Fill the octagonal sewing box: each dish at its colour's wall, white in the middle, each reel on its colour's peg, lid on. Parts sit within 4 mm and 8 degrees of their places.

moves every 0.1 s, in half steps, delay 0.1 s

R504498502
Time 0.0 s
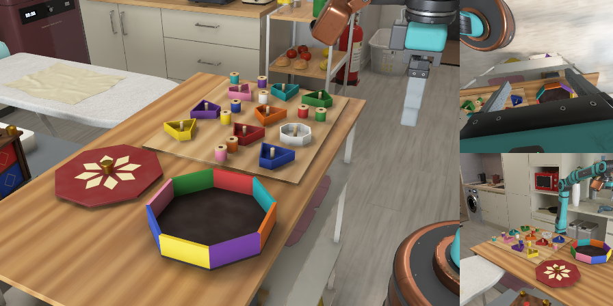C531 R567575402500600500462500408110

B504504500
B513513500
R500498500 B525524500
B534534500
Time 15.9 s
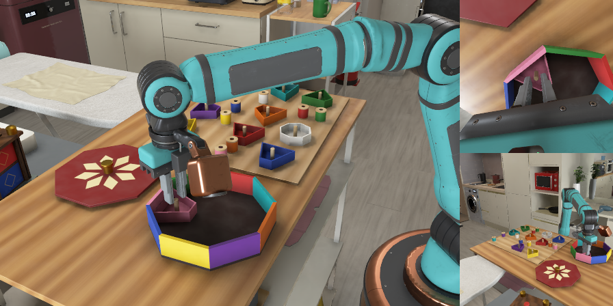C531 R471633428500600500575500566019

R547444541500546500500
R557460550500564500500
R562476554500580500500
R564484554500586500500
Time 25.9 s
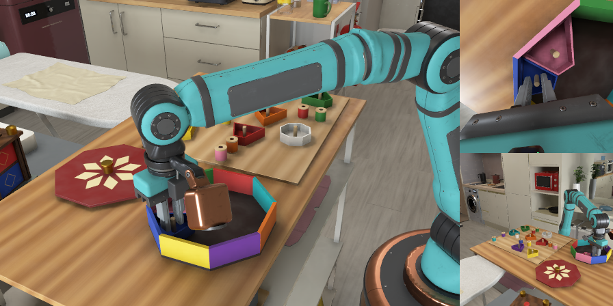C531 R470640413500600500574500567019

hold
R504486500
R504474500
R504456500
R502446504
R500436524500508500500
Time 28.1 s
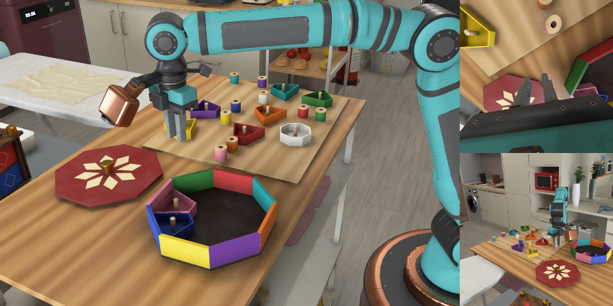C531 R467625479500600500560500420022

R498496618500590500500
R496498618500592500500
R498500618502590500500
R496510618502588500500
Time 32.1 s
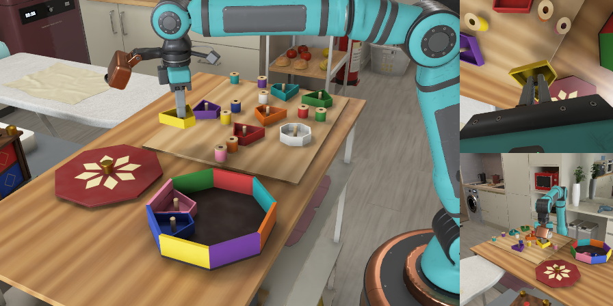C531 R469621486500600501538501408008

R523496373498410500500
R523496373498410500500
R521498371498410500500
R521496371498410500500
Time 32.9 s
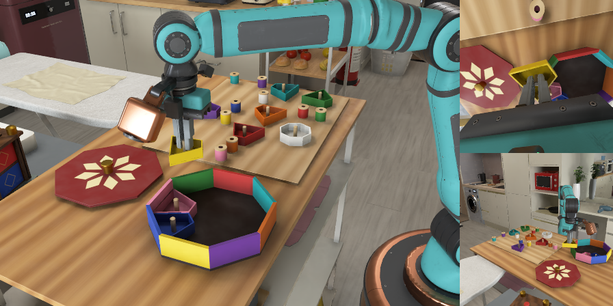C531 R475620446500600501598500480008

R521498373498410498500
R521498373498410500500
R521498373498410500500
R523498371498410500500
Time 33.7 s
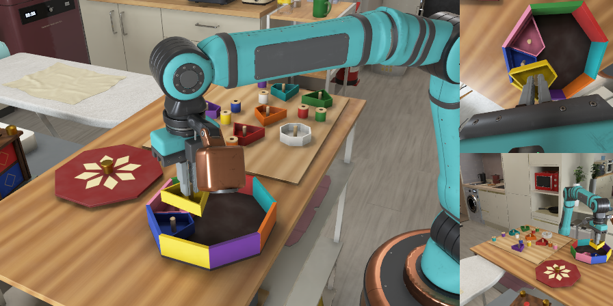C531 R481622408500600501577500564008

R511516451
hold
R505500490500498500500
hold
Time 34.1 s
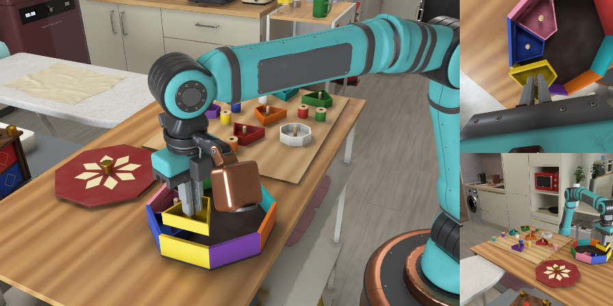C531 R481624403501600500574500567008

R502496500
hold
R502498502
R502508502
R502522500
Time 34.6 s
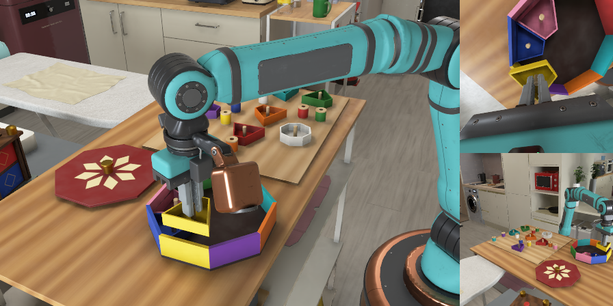C531 R481624403501600500574499567008

R500534498
R500540496
R500540496
R502536498
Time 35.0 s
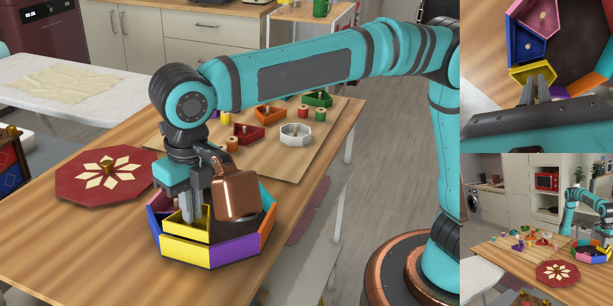C531 R481629402501600500574499567008

R502528500
R502522500
hold
hold
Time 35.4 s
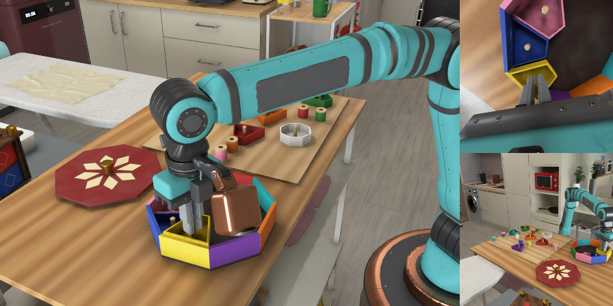C531 R481634402500600500574499567008

hold
hold
R502508500
R504518500
R504526500
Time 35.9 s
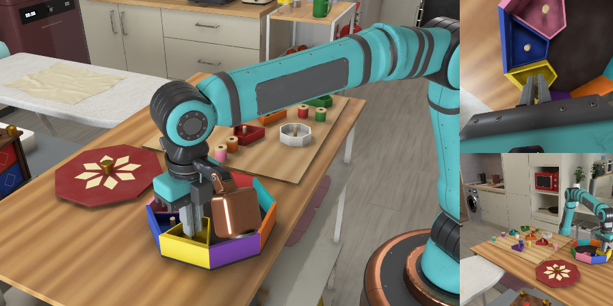C531 R481636402500600500574499567008

R504526500
R502518500
R502512500500498502511
hold
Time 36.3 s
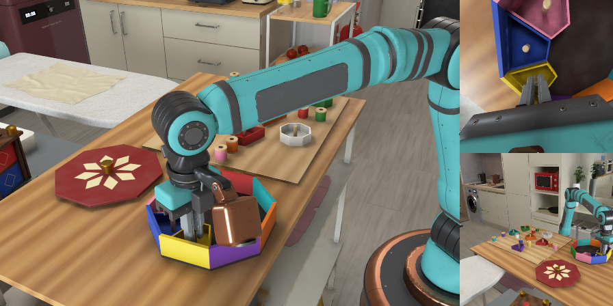C531 R481640402500600500574500567010

hold
hold
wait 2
R502486500
R502474500
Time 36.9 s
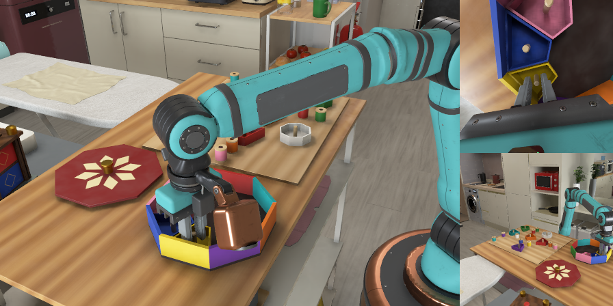C531 R481640402500600500573500568019

R502456500
R504444506
R502436524500504500500
R503434550500512500503
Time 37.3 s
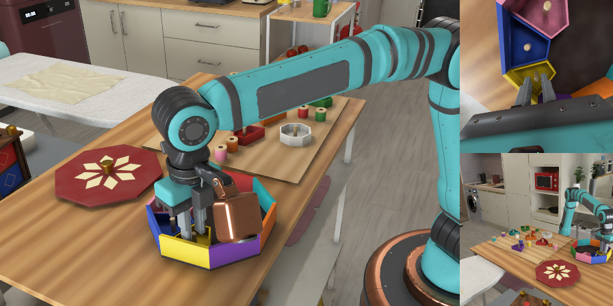C531 R481633403500600500573500568019

R502444590500530500500
R501458626500552500500
R502474654500570500500
R503484669500582500500
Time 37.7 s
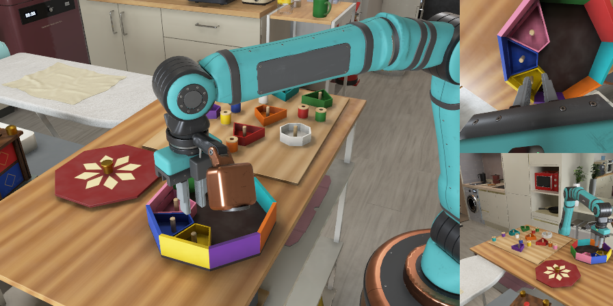C531 R481626416500600500584500555022

R502492673500588500500
R502496673500590500500
R502496673500592500500
R502498673500592502500
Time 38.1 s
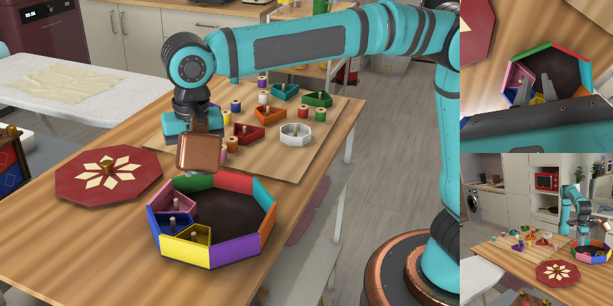C531 R481625442501600499599499511022

R502496673502592502500
R502498675502590500500
R502498675502590500500
R502498675502590500500
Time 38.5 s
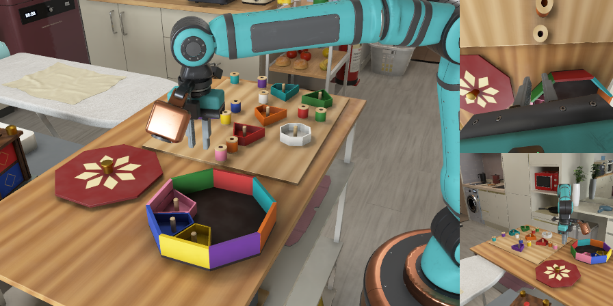C531 R481625468500600499593499463022

R504496673502590500500
R502496673502590500500
R502498673502590500500
R502498675502590500500
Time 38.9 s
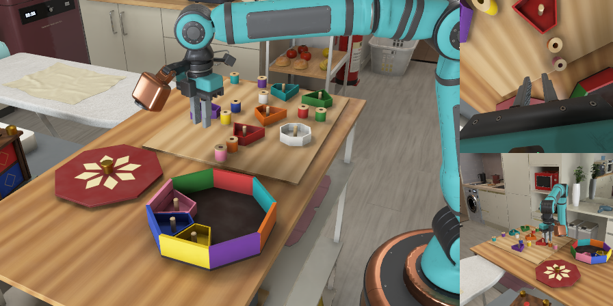C531 R481625495500600499565499424022

R502498675502590500500
R502500673502590500500
R501510666502582500500
R502522652502568500500
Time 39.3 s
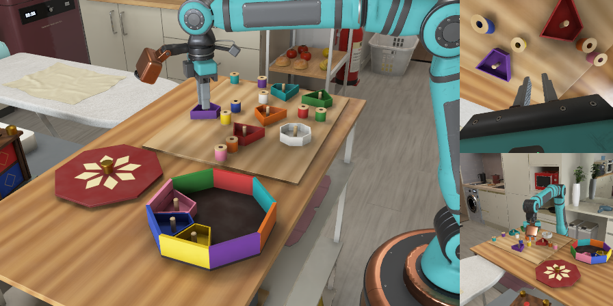C531 R481625521500600499522499402022

R502538616502546500500
R501548576502528500500
R501548538
R501538516
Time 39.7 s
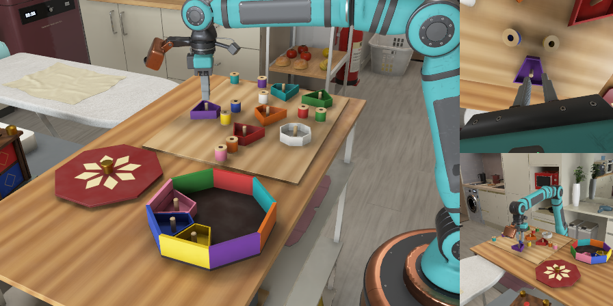C531 R481631539500600499496499400022

R502522504
hold
hold
hold
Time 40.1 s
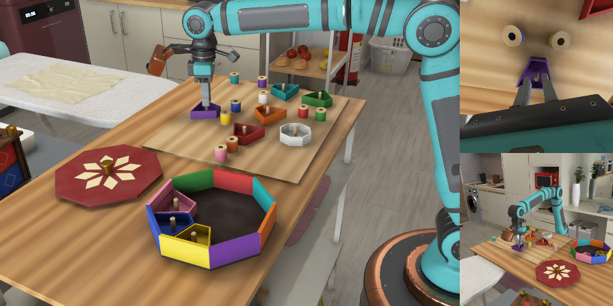C531 R481635540500600500495500400022

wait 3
R502498498
hold
hold
R502504498
R502510500
R502518500
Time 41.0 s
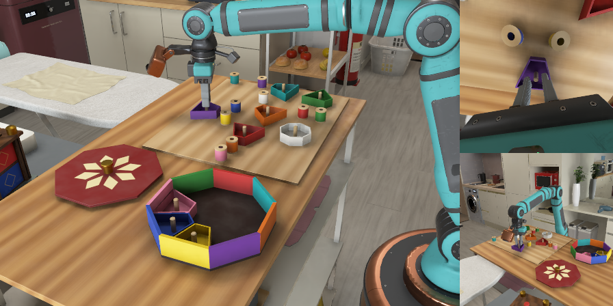C531 R481637540500600500495500400022

R502520500
R502516500
R502510500
hold
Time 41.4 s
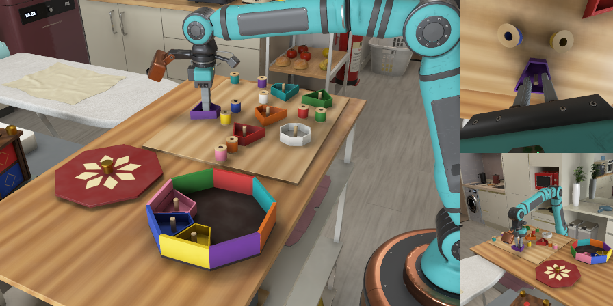C531 R481639540500600500495500400022

hold
hold
R502498500500500500477
hold
hold
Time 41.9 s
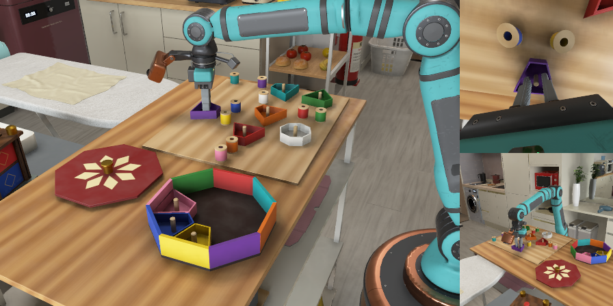C531 R481640540500600500495500400011

hold
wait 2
R502484498
R502468498
R502448498
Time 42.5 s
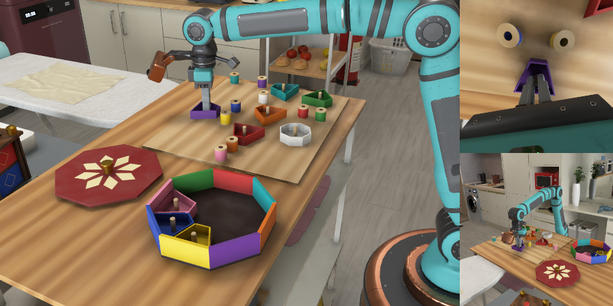C531 R481638540500600500495500400008

R502434496
R503422480500494500500
R507416456500488500500
R512426415500466500500
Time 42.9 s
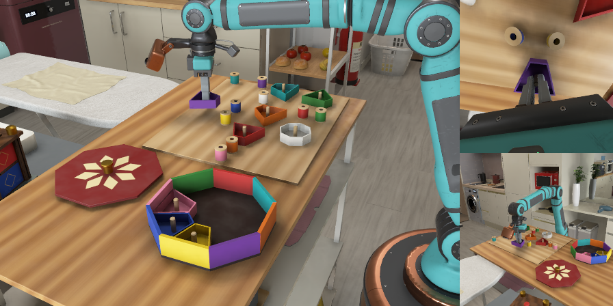C531 R481628538500600500497500400008

R516442377500446500500
R518466349500428500500
R521482337500418500500
R521492333498414500500
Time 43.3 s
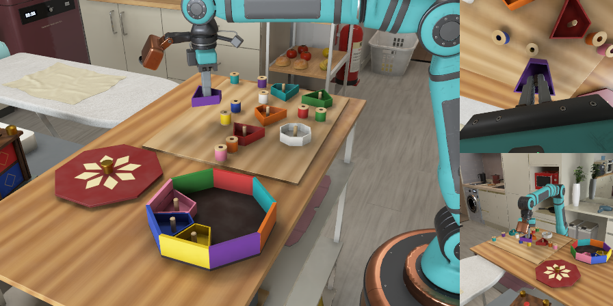C531 R484621514500600501535501406008

R521496331498410500500
R521498331498410500500
R521498331498410500500
R521498331498410500500
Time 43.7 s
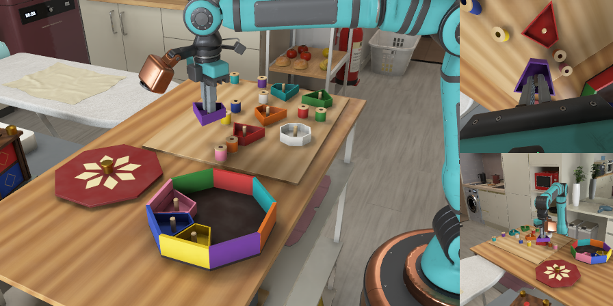C531 R486621492500600501570501428008

R521498331498410500500
R521498331498410500500
R521498331498410500500
R521498333498410498500
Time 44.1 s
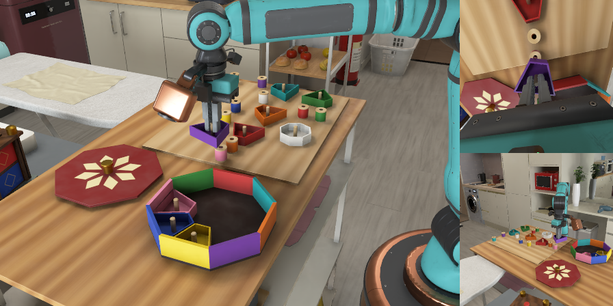C531 R489620466500600501595501469008

R521498333498410498500
R521500331498410498500
R521500331498410500500
R521498331498410500500
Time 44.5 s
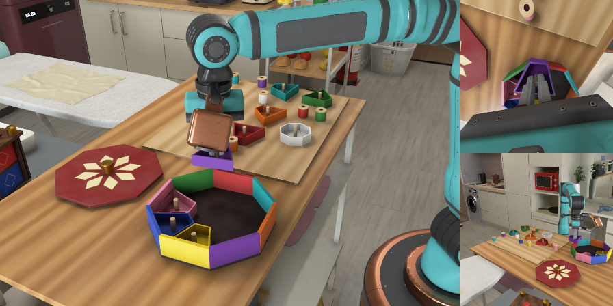C531 R492621440500600501599500516008

R521498333498412500500
R519500337498420500500
R518506347498432500500
R516514377498452500500
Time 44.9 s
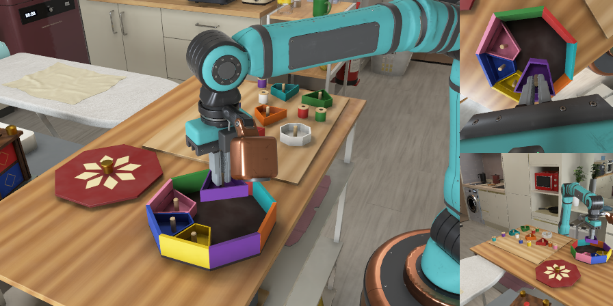C531 R494621412500600500580500560008

R514520409498470500500
R509516449
R504510474
R503502490500498500500
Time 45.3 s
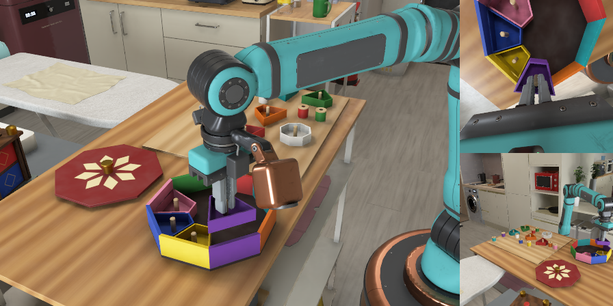C531 R495624403500600500574500567008

hold
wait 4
R502496502
R502496504
hold
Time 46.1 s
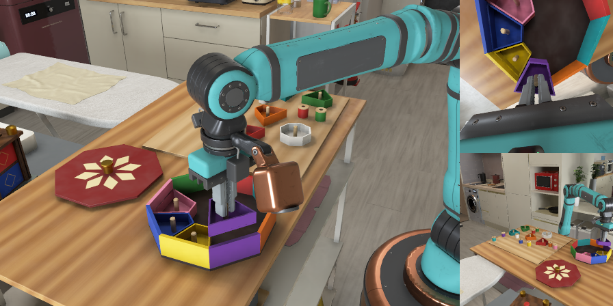C531 R495624403500600500574500567008

hold
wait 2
R504508500
R504522500
R506534498
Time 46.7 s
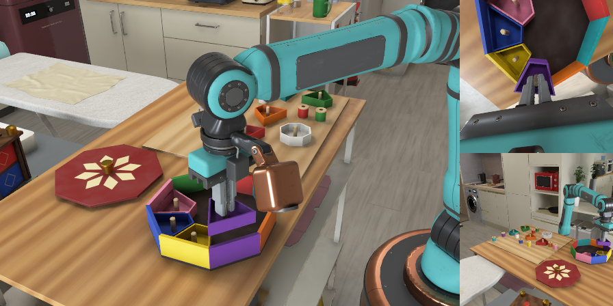C531 R495625403500600500574500567008

R506540498500502500500
R506540498
R504536498
R504530498
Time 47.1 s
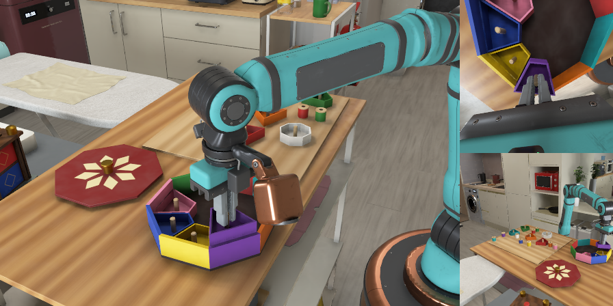C531 R496631403500600500574500567008

R502522498
R502512500
hold
hold
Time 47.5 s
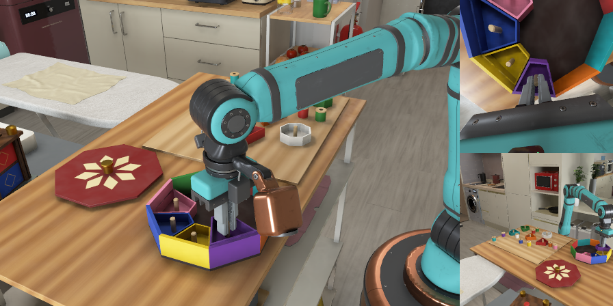C531 R496635402500600500575500567009

hold
R504508500
R504518500
R504526500500498500500
R502526500
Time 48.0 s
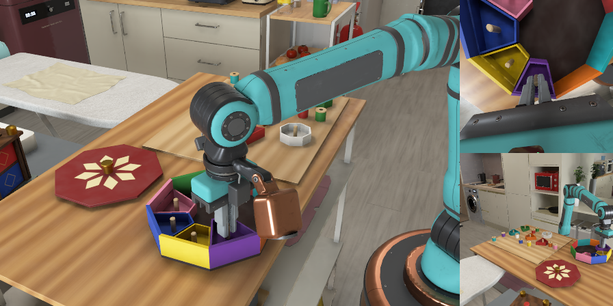C531 R496637402500600500575500567008

R502520500
R502514500500500500511
hold
hold
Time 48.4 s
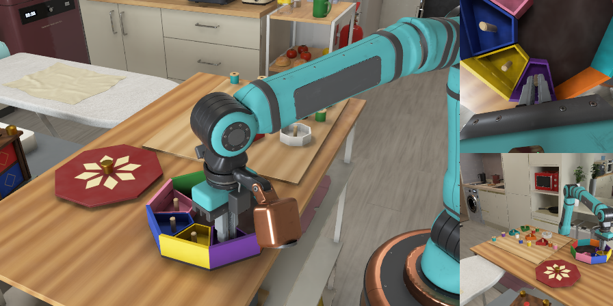C531 R496640402500600500574500567019

hold
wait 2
R504486500
R504472500
R504454500
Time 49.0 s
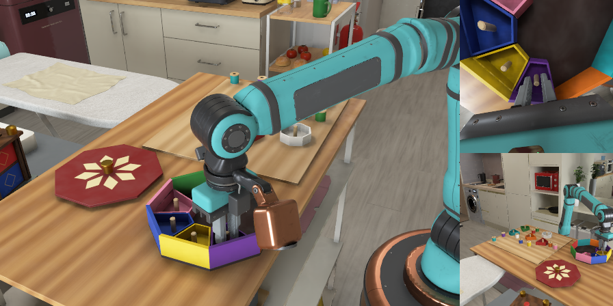C531 R496639402500600500574500567019

R504442504
R506436524
R513434551500502500503
R522444594500508500500
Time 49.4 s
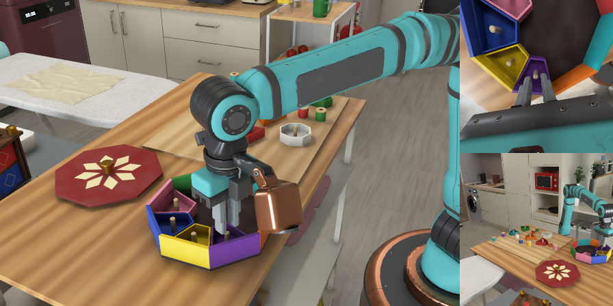C531 R497629406500600500575500567022

R531456630500516500500
R537472661500522500500
R540486675500526500500
R540494679500528500500
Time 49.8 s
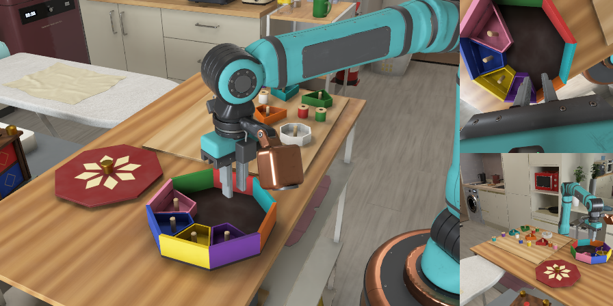C531 R501625426500600500580500559022

R542496681500528500500
R542498681500530500500
R542498683502530500500
R542498683502530500500
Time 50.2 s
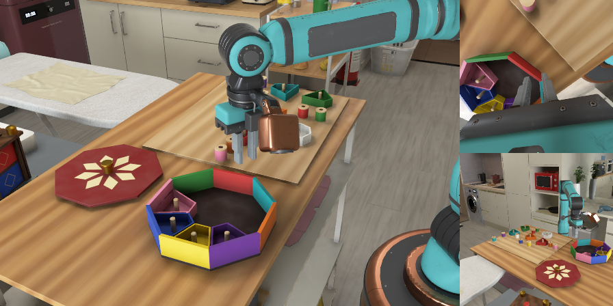C531 R508625457500600499590500545022

R542498683502528500500
R542498683502528500500
R542498683502528500500
R542498683502528500500
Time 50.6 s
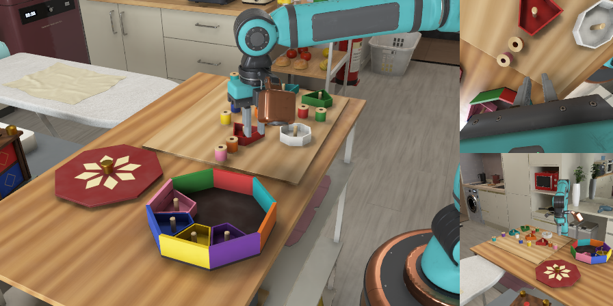C531 R513625482500600499595500533022

R540498683502528500500
R540498683502528500500
R540500681502528500500
R538510673502526500500
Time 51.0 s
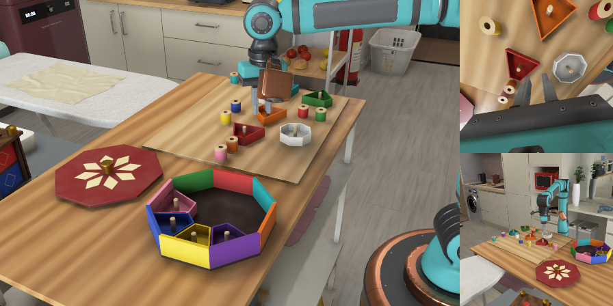C531 R519625509500600499598500518022

R535522657502522500500
R528538620502516498500
R519550579
R509548541
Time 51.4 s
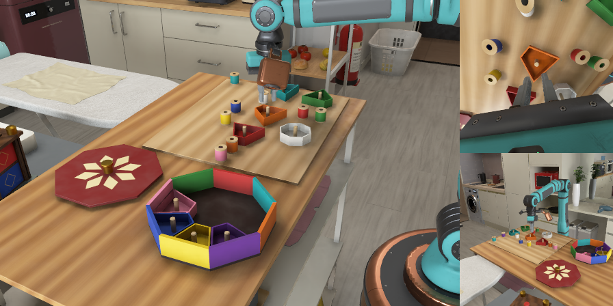C531 R524630530500600499600500508022

R505540516502502500500
hold
R502510500
hold
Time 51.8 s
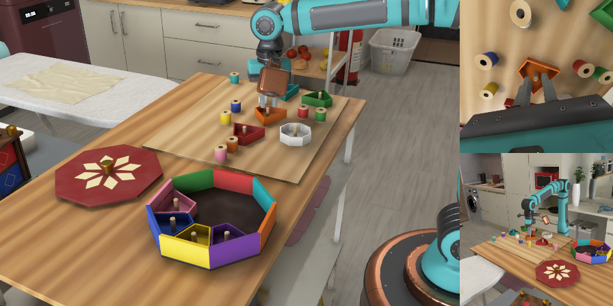C531 R524635532500600500600500507022

hold
hold
R502498500
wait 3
R502498498
hold
hold
R500506498
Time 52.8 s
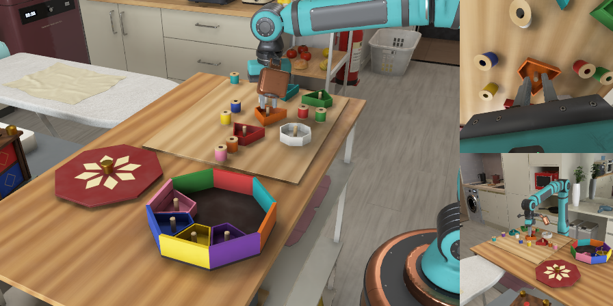C531 R524635532500600500600500507022

R500512498
R500518498
R500520498
R502516500
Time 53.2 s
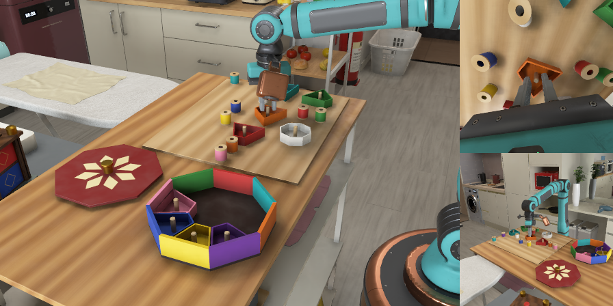C531 R524638532500600500600500507022

R502510500
R502504500
hold
R502498498500500500477
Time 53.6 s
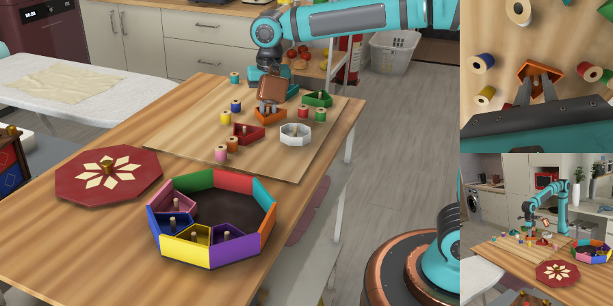C531 R524639532500600500600500507021

hold
hold
R502498500
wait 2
R502484500
R502470500
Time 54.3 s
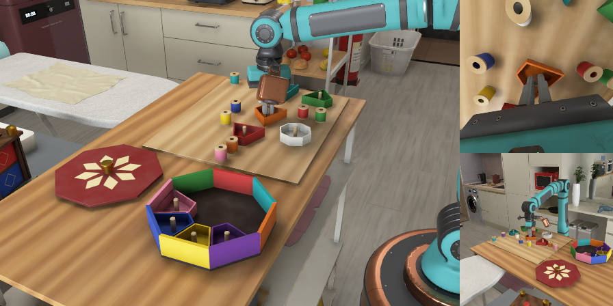C531 R524639532500600500600500507008

R502450500
R500434496
R497422478500498500500
R495416454500496500500
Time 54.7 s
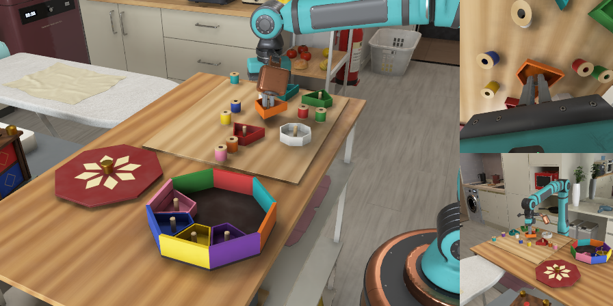C531 R524629531500600500600500508008

R488426409500490500500
R483444371500486500500
R479466340500480500500
R476482324500478500500
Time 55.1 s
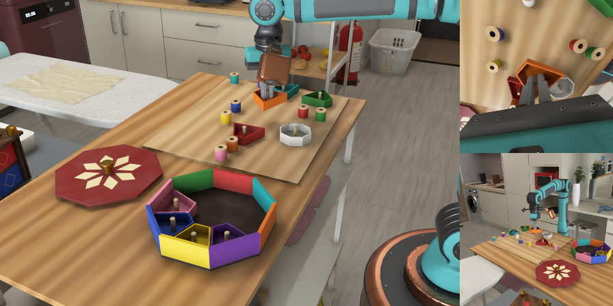C531 R521621515500600500599499514008

R476492318498476500500
R476496316498476500500
R476498316498476502500
R476498316498476502500
